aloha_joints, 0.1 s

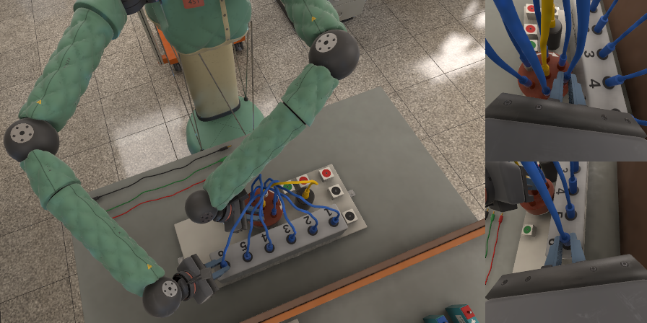R joints 88 41 -102 68 -40 72 -92, 928 -245 1009, -19 68 -70, 96 27 0, 17. L joints 97 -2 -118 76 -99 104 151, 826 -94 991, 18 69 -70, 97 -25 0, 11. Torso joints 757. Base. Camera 1082 -183 1952, -42 10 -90, 35 93 -6
[1.690, -0.035, -2.062, 1.328, -1.721, 1.820, 2.635, 0.10, 1.529, 0.712, -1.781, 1.183, -0.699, 1.262, -1.605, 0.15, 0.757, 0.000, 0.000, 0.000]

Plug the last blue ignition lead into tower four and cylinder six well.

[1.683, -0.037, -2.066, 1.323, -1.725, 1.816, 2.636, 0.00, 1.521, 0.710, -1.780, 1.178, -0.701, 1.259, -1.611, 0.00, 0.757, 0.000, 0.000, 0.000]
